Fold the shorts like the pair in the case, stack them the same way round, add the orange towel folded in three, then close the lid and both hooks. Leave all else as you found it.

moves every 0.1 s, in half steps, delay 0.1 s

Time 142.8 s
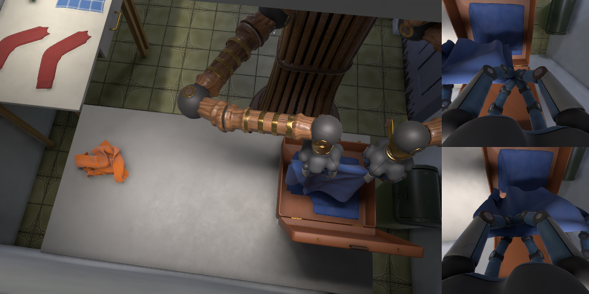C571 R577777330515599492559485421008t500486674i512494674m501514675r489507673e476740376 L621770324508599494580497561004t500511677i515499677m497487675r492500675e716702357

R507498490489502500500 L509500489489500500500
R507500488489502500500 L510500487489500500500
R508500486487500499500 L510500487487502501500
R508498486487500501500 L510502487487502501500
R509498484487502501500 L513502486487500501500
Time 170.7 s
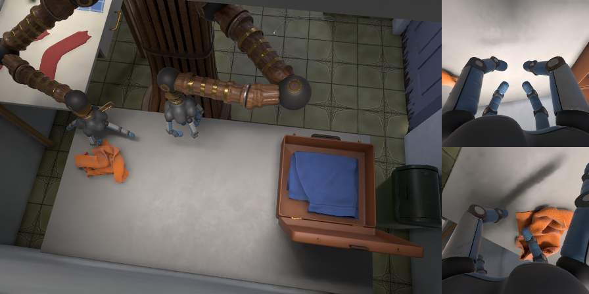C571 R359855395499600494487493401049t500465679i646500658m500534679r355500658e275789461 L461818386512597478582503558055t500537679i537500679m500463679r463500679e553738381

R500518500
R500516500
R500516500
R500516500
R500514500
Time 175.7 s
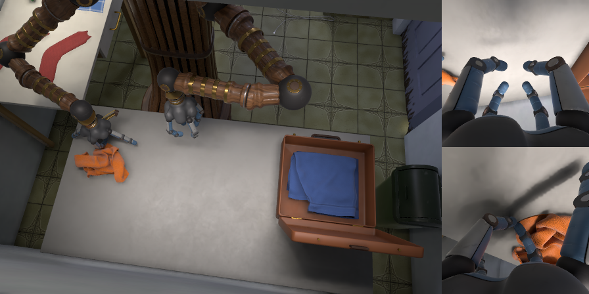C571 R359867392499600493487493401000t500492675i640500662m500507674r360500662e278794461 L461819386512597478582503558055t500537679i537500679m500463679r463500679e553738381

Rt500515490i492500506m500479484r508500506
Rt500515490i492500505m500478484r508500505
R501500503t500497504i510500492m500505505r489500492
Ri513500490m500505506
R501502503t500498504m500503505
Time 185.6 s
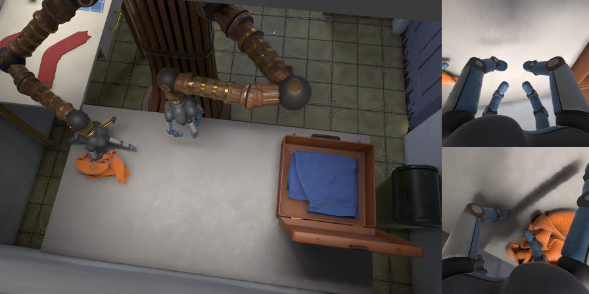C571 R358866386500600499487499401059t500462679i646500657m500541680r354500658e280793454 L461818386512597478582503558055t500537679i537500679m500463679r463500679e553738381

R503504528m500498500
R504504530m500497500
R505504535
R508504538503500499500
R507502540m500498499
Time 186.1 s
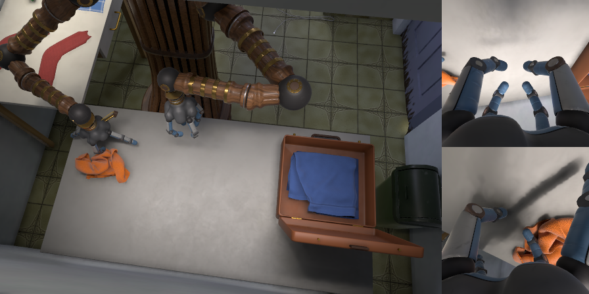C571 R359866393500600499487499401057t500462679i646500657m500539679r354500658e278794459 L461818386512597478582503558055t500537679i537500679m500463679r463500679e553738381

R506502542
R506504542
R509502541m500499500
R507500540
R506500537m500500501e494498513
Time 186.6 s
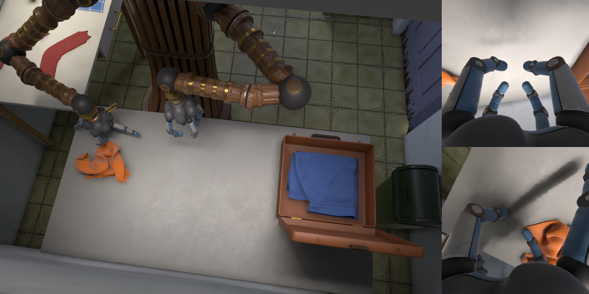C571 R361866403500600500487500401055t500462679i646500657m500537678r354500658e277795464 L461818386512597478582503558055t500537679i537500679m500463679r463500679e553738381

R505502535e495496511
R506502531
R505500528
R502498520
R501492509
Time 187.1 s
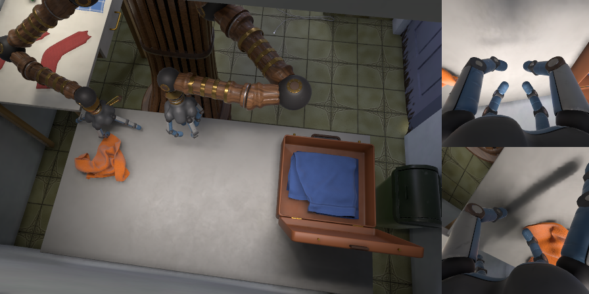C571 R362866411500600500486500401055t500462679i646500657m500537679r354500658e276795469 L461818386512597478582503558055t500537679i537500679m500463679r463500679e553738381

R501484503
R501480498
R501484498m500501500
hold
hold
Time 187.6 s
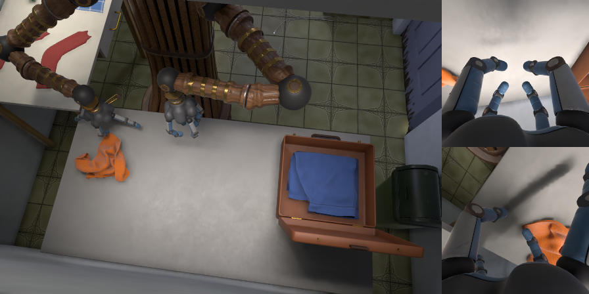C571 R362862411500600501487501401056t500462679i646500657m500538679r354500658e276794468 L461818386512597478582503558055t500537679i537500679m500463679r463500679e553738381

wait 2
R499496497t500502500m500497499
R499492491t500501500m500496499
R499490487t500507497i497500503m500488495r504500503
R500490485t500501500i501500500m500499500r500500499
R500490480t500505498i497500503m500493497r502500502
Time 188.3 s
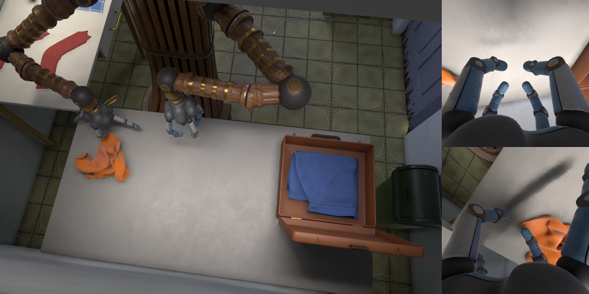C571 R362861408500600501486501401044t500467677i645500658m500530676r356500659e276793466 L461818386512597478582503558055t500537679i537500679m500463679r463500679e553738381

R498492475t500498502i501500499m500503503r497500498
R497496471t500501500i500501500m500499500r499500500
R497498466t500506498i495500504m500492497r505500504
R496500463t500500501i501500499m500503501r500500499
R497500462497500501500r498500498
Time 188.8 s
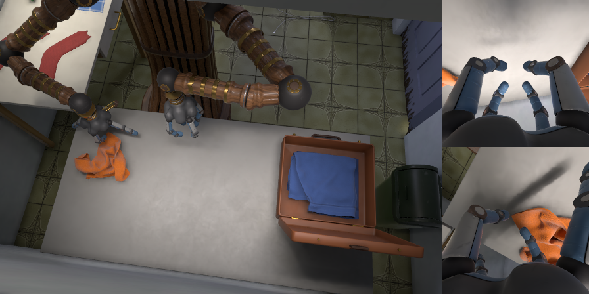C571 R361860400500600501487501401037t500470677i642500660m500527676r357500661e277793461 L461818386512597478582503558055t500537679i537500679m500463679r463500679e553738381

R498502469
R499504478
R497508488
R498512495
R499514497e502500496
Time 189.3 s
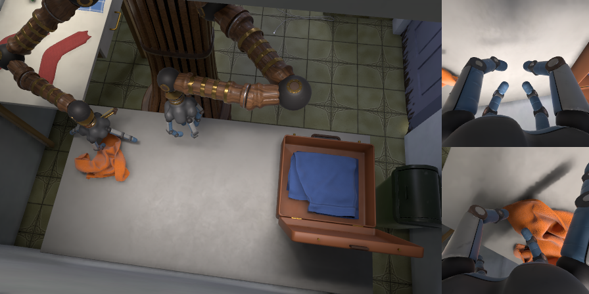C571 R360862393500600500487500401047t500467679i646500658m500534679r354500657e279793457 L461818386512597478582503558055t500537679i537500679m500463679r463500679e553738381

R501516498
R501514498
R502510501
R501506503
hold
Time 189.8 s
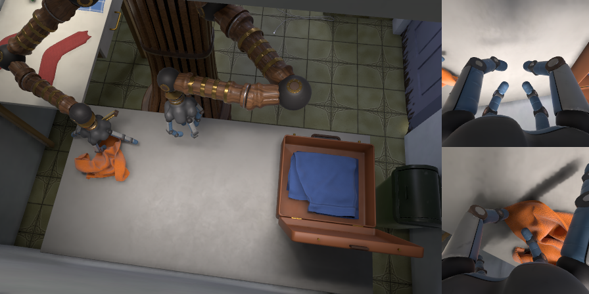C571 R360865392500600500487500401047t500467679i646500658m500534679r354500657e279794457 L461818386512597478582503558055t500537679i537500679m500463679r463500679e553738381

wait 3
R501502503
R501504503
Rt500499500
hold
R499504502
hold
hold
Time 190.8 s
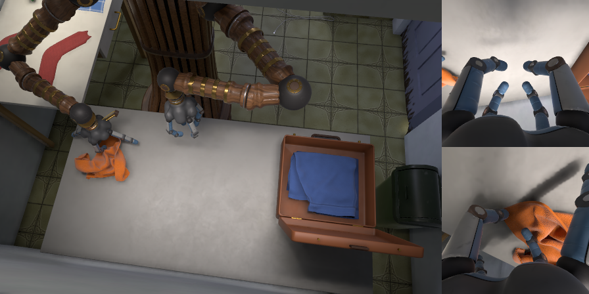C571 R360866392500600500487500401047t500467678i646500658m500534679r354500657e279794458 L461818386512597478582503558055t500537679i537500679m500463679r463500679e553738381

Rt500501500m500498500
Rt500506498i496500503m500491497r505500504
Rt500511495i492500506m500484493r507500506
Rt500511496i492500506m500484493r508500506
R502500501t500510496i492500506m500485493r508500506
R502500501i492500506m500492497r508500506
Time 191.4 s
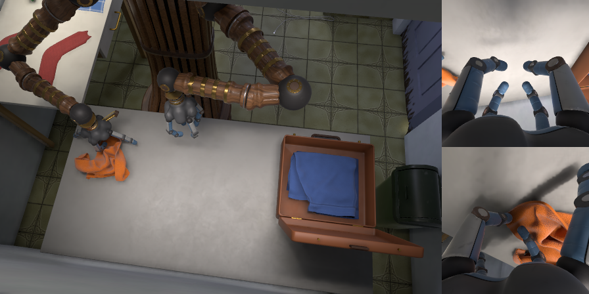C571 R360866392500600500487500401016t500480673i637500664m500516671r363500664e279794458 L461819386512597478582503558055t500537679i537500679m500463679r463500679e553738381

Rt500503500i492500505m500497500r508500505
R499502502t500490506i512500491m500514508r489500492
Rt500494504i511500492m500508506r490500493
R502502501t500494504i512500491m500510506r489500491
R502506501t500501501i502500498m500498500r498500498
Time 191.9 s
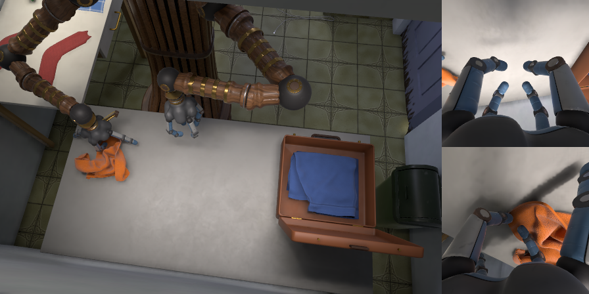C571 R360866392500600500487500401022t500479676i644500660m500520675r357500660e279794458 L461818386512597478582503558055t500537679i537500679m500463679r463500679e553738381

R501504503t500507498i494500505m500489495r505500504
Rt500513494m500480489r508500506
Rt500514493i492500506m500480488r508500506
R500502500t500512493i492500506m500484490r508500506
Rt500510494i492500506r508500505
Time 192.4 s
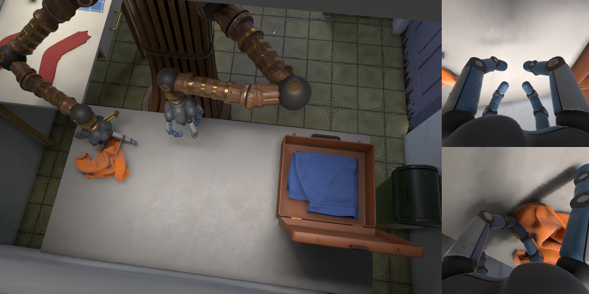C571 R360867392500600500487500401002t500488673i635500666m500509671r365500666e279795458 L461819386512597478582503558055t500537679i537500679m500463679r463500679e553738381

R501502503i492500505m500486491r508500505
Rt500510495i492500505m500487492r508500505
Rt500512493i493500504m500484490r508500505
Rt500513493i493500504m500483489r509500505
Rt500513492m500482488r507500504
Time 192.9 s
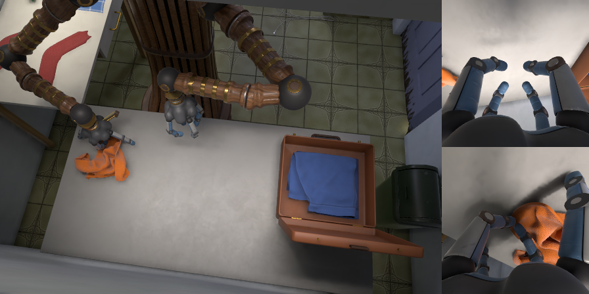C571 R360867392500600500487500401001t500488674i624500673m500509671r377500674e279795458 L461818386512597478582503558055t500537679i537500679m500463679r463500679e553738381

Ri496500502m500481488r505500502
Rt500513491i497500501m500481487r504500501
hold
Ri497500501
Ri497500501
R502502501
hold
hold
R499502502
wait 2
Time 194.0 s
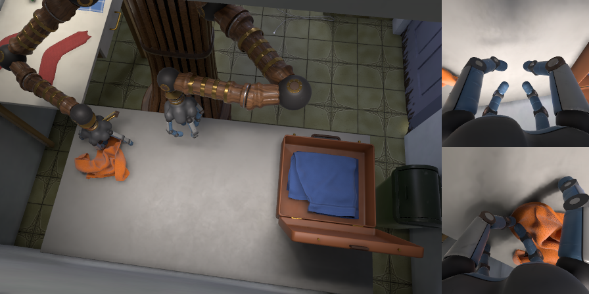C571 R360867392500600500487500401001t500488674i616500677m500509672r385500677e279795458 L461818386512597478582503558055t500537679i537500679m500463679r463500679e553738381

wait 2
R500496500
R500492500
R501488498
R501482498
R502476496
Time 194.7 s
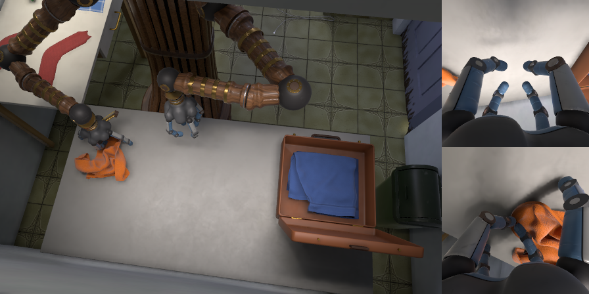C571 R360864391500600500486500401001t500488674i616500677m500509672r385500677e279794457 L461818386512597478582503558055t500537679i537500679m500463679r463500679e553738381

R503474497
R502474496
R502474496
R502474496
R502474496500502500500
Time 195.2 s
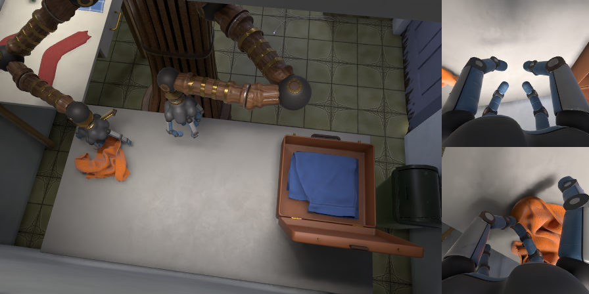C571 R360858390500600500487500401001t500488674i616500677m500509672r385500677e279792455 L461818386512597478582503558055t500537679i537500679m500463679r463500679e553738381

R500478496
R502480496
R501484498
R500488500
hold
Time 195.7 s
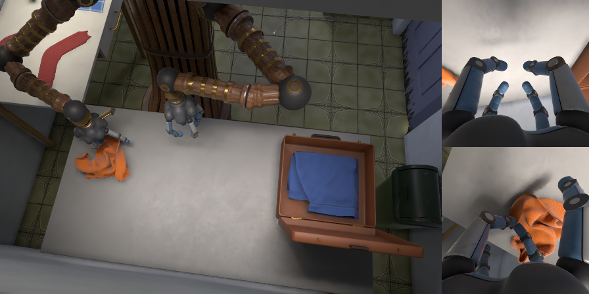C571 R360853389500600500486500401001t500488674i616500677m500509672r385500677e279790453 L461818386512597478582503558055t500537679i537500679m500463679r463500679e553738381

hold
R502498501
hold
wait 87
R501490498498500499500 L502498496500502500500t500502500i501500500m500499500r499500500
R502478494e498488490 L499496491499504502500t500507500i507500500m500493500r493500500
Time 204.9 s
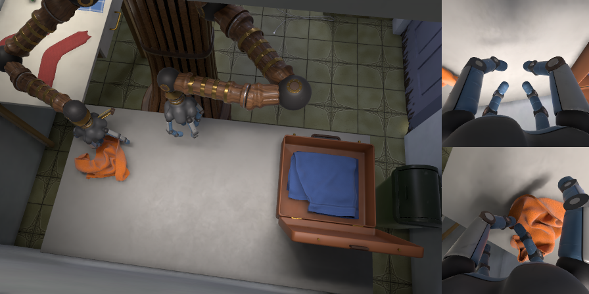C571 R360852389500600500486500401001t500488674i616500677m500509672r385500677e279790453 L461818386512597478582503558055t500537679i537500679m500463679r463500679e554737382

R503472493497500501500e496482485 L499494487500504504500t500507500m500492500r493500500
R504468491496500500500 L500492485500506504500t500505500i506500500
R503464488496500500500 L501492483501506503500
R503460488496500500500 L499492482501506503500r499500500
R506456487496498500500 L498492480500508504500
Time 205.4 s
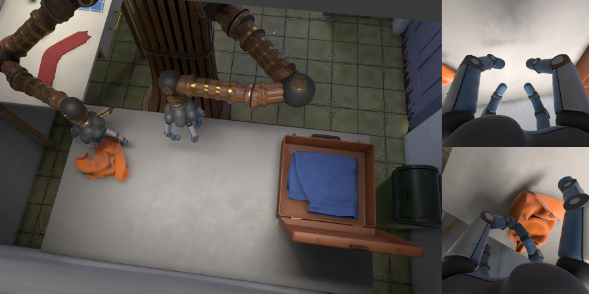C571 R361844385500600496486496401001t500488674i616500677m500509672r385500677e278785449 L461817381509597478584505554070t500545679i545500679m500455679r456500679e557737384

R506454485495498502500e498472475 L499490478499508506500
R507450483493500501500e489440469 L501490478500508504500
R508446482493500501500e491432466 L499490478500510504500
R509442480493500501500e496448470 L498488475501510507500
R509440480494500499500 L499488476501510507500
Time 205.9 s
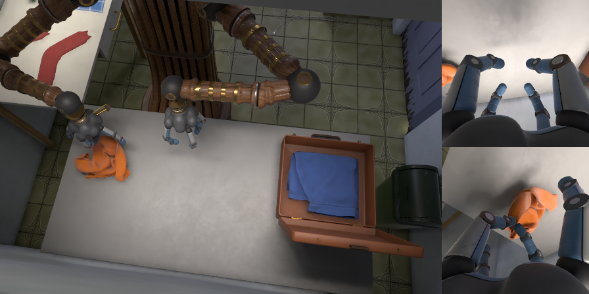C571 R363831380499600491486490401001t500488674i616500677m500509672r385500677e277772442 L460815374503598478588508546070t500545679i545500679m500455679r456500679e562737388

R509436480491500501500 L499486476499510506500
R511434479491500501500 L499486478499512506500
R511432479493500501500e505448467 L499486482499514506500
R512430477493500501500e498414469 L501486483499514508500
R512426477491500501500e500420474 L503484484495514511500
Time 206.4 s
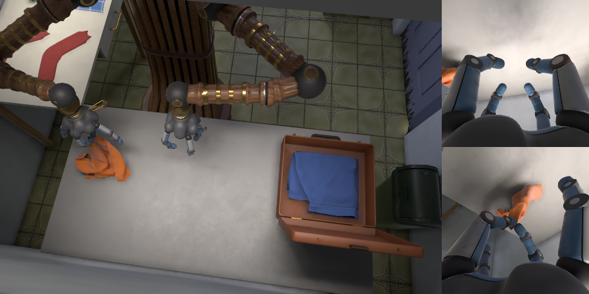C571 R365815374498599484486484402001t500488674i616500677m500509672r385500677e277764436 L459812368495598479592512537070t500545679i545500679m500455679r456500679e566737391

R514424478491500501500e509444473 L502484486491516511500
R514422478491500501500e511454474 L501484487491518511500
R515422476489500500500e515456474 L499484487491520511500
R517422475488500502500e513456475 L501484487491518511500
R517420475486500503500e515452474 L501484487491518511500
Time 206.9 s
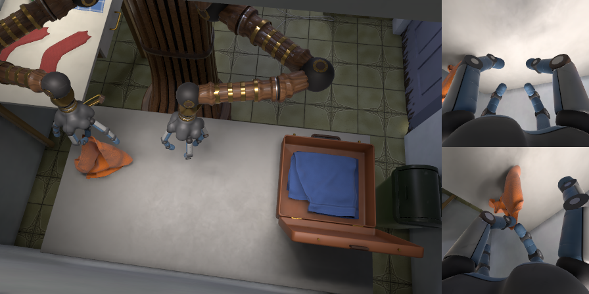C571 R369794367497597476486476404001t500488673i616500677m500509672r385500677e279746429 L459807363482595475595523521070t500545679i545500679m500455679r456500679e574740399

R518420477486500503500e517454477 L501484487491518511500
R518420479484500502500m500480486e514454482 L501484487488518512500
R518420477484500502500t500513492 L500484489488518512500
R520420478484500502500e518446484 L500484489491520511500
R521420476484500502500e516420494 L500484489491518511500
